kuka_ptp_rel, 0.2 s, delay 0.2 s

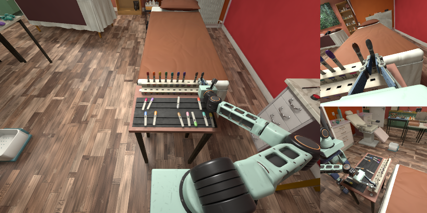R joints 76 103 69 110 -11 -38 92, 695 -151 89, 96 -1 -29, -1 -100 1, 13. Torso joints 438. Base. Camera -6 135 713, 61 0 -80, 0 -100 0

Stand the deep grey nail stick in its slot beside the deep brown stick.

PTP_REL {A1 0.10, A2 0.21, A3 0.00, A4 0.02, A5 -0.34, A6 0.00, A7 0.01}
GRIP(26.9)
